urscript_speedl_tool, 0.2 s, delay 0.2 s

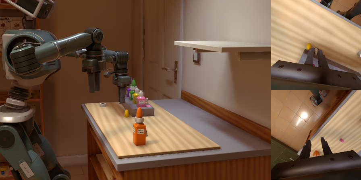R -161 257 1427, 0 100 0, 37 -1 93, 33. L -66 368 1737, 1 100 0, -45 1 90, 15. Base. Camera 1320, 0 18 98, 100 0 0

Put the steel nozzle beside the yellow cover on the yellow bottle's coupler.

speedl(in_tool([0.000, 0.000, 0.000, 0.00, 0.00, 0.00]), a=5) # right
rq_move(178) # right
speedl(in_tool([-0.163, 0.095, -0.117, 0.00, 0.00, 0.00]), a=5) # left
rq_move(228) # left
set_base([0.000, 0.000, 0.00])
